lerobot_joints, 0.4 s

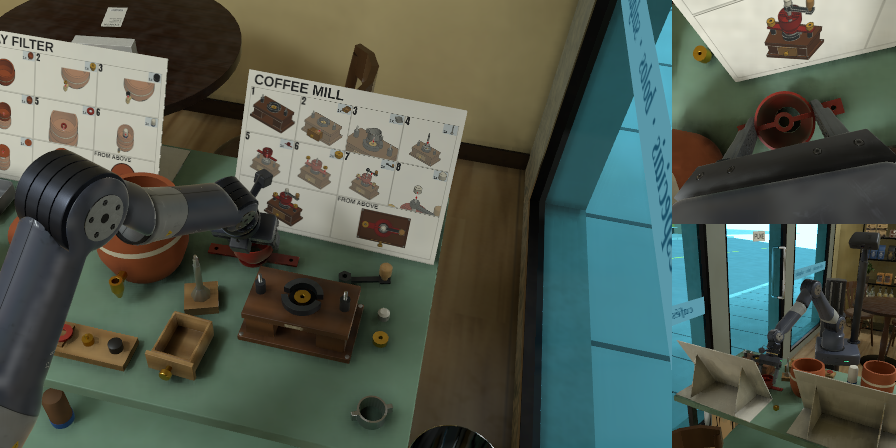R joints 37 51 73 21 31 143, 587 -345 45, 47 -12 -87, -26 -97 0, 75. Torso joints 426. Base. Camera -310 -381 995, 70 -9 -71, -9 -100 4
{"j1.pos": 37.0, "j2.pos": 51.1, "j3.pos": 72.6, "j4.pos": 20.9, "j5.pos": 30.7, "j6.pos": 142.5, "grip.pos": 69, "t1.pos": 425.9, "forward.pos": 0.0, "left.pos": 0.0, "turn_left.pos": 0.0}

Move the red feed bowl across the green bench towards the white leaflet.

{"j1.pos": 37.0, "j2.pos": 51.5, "j3.pos": 72.7, "j4.pos": 21.2, "j5.pos": 30.3, "j6.pos": 142.2, "grip.pos": 58, "t1.pos": 425.9, "forward.pos": 0.0, "left.pos": 0.1, "turn_left.pos": 0.0}
